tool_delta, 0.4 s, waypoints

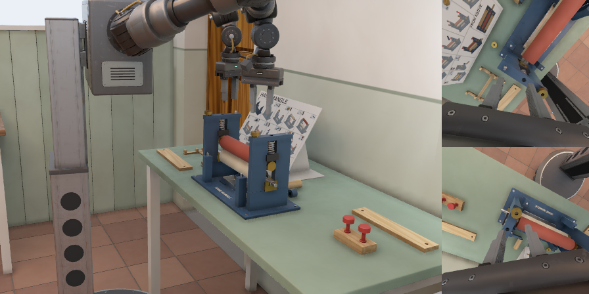R 123 263 1360, 0 100 1, -91 0 42, 36. L 38 281 1670, 0 100 0, -66 0 -75, 42. Base. Camera 582, 1 27 96, 100 -3 0

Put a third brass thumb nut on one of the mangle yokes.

R499500500 L517453509501500412500 B500500500
